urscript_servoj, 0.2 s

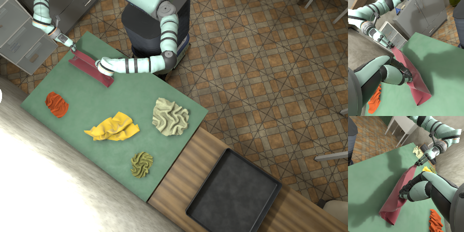R joints 117 67 -68 89 149 -85 -17, 607 -107 104, 0 0 -100, 0 100 0, 0, tips 12 36 105, 18 43 105, 3 40 105. L joints 117 67 -71 89 150 -83 -19, 608 110 95, 0 -1 -100, 1 100 -1, 0, tips 13 -37 104, 18 -47 105, 3 -40 106. Torso joints 37. Base. Camera 839 747 1245, -20 -15 -97, -57 82 -1
servoj([2.0367, 1.1618, -1.1929, 1.5516, 2.5996, -1.4865, -0.2887]) # right
rq_move(255) # right
set_thumb([0.012, 0.036, 0.105]) # right
set_index([0.018, 0.043, 0.105]) # right
set_middle([0.003, 0.040, 0.105]) # right
servoj([2.0403, 1.1731, -1.2325, 1.5552, 2.6128, -1.4553, -0.3380]) # left
rq_move(255) # left
set_thumb([0.013, -0.037, 0.104]) # left
set_index([0.018, -0.047, 0.105]) # left
set_middle([0.003, -0.040, 0.106]) # left
set_torso([0.037])
set_base([0.000, 0.000, 0.0000])

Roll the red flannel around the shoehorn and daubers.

servoj([2.0371, 1.1605, -1.1932, 1.5486, 2.6020, -1.4892, -0.2885]) # right
rq_move(253) # right
set_thumb([0.017, 0.070, 0.084]) # right
set_index([0.015, 0.020, 0.093]) # right
set_middle([0.005, 0.027, 0.098]) # right
servoj([2.0396, 1.1739, -1.2328, 1.5566, 2.6111, -1.4542, -0.3379]) # left
set_thumb([0.018, -0.070, 0.084]) # left
set_index([0.016, -0.027, 0.095]) # left
set_middle([0.005, -0.027, 0.097]) # left
set_base([0.000, 0.000, -0.0001])
